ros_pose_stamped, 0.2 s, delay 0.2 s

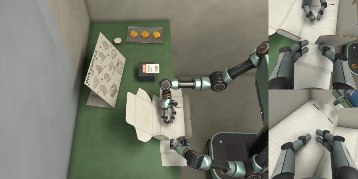R 575 -4 802, -16 70 -69, 70 58 42, 12, tips 0 -14 144, 12 15 146, -12 15 147. L 539 145 830, 34 -67 -66, -94 -23 -25, 26, tips 0 22 146, 12 -21 147, -12 -21 147. Base. Camera 653 796 2368, 9 -55 -83, -100 -7 -6
right_pose: {position: {x: 0.5751, y: -0.0040, z: 0.8025}, orientation: {x: -0.324, y: -0.861, z: -0.327, w: 0.217}}
right_gripper: {position: 0.0118}
right_thumb: {thumb_x: 0.0000, thumb_y: -0.0140, thumb_z: 0.1435}
right_index: {index_x: 0.0115, index_y: 0.0146, index_z: 0.1462}
right_middle: {middle_x: -0.0115, middle_y: 0.0151, middle_z: 0.1469}
left_pose: {position: {x: 0.5386, y: 0.1447, z: 0.8299}, orientation: {x: 0.684, y: -0.600, z: 0.384, w: 0.156}}
left_gripper: {position: 0.0257}
left_thumb: {thumb_x: 0.0000, thumb_y: 0.0221, thumb_z: 0.1458}
left_index: {index_x: 0.0115, index_y: -0.0208, index_z: 0.1468}
left_middle: {middle_x: -0.0115, middle_y: -0.0207, middle_z: 0.1467}
base: {forward: 0.0000, left: 0.0000, turn_left: 0.000}

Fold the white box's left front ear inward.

right_pose: {position: {x: 0.5724, y: -0.0045, z: 0.7875}, orientation: {x: -0.329, y: -0.860, z: -0.323, w: 0.218}}
right_gripper: {position: 0.0362}
right_thumb: {thumb_x: 0.0000, thumb_y: -0.0380, thumb_z: 0.1505}
right_index: {index_x: 0.0115, index_y: 0.0149, index_z: 0.1463}
right_middle: {middle_x: -0.0115, middle_y: 0.0150, middle_z: 0.1469}
left_pose: {position: {x: 0.5422, y: 0.1058, z: 0.8342}, orientation: {x: 0.585, y: -0.709, z: 0.363, w: 0.152}}
left_gripper: {position: 0.0246}
left_thumb: {thumb_x: 0.0000, thumb_y: 0.0207, thumb_z: 0.1457}
left_index: {index_x: 0.0115, index_y: -0.0200, index_z: 0.1468}
base: {forward: 0.0001, left: -0.0001, turn_left: 0.000}
